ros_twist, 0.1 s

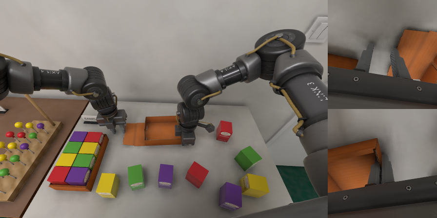R 432 -157 17, 1 0 -100, -99 13 -1, 1. L 543 126 18, -1 -7 -100, -13 -99 7, 35. Base. Head -10 47. Camera 126 -12 583, 67 -12 -73, -18 -98 0

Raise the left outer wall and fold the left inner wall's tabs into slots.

right_twist: {linear: {x: 0.000, y: 0.000, z: 0.000}, angular: {x: 0.00, y: 0.00, z: 0.00}}
right_gripper: {position: 0.000}
left_twist: {linear: {x: -0.004, y: -0.029, z: 0.054}, angular: {x: -0.31, y: 0.04, z: 0.00}}
left_gripper: {position: 0.036}
cmd_vel: {linear: {x: 0.000, y: 0.000}, angular: {z: 0.00}}
head: {pan: 0.00, tilt: 0.00}
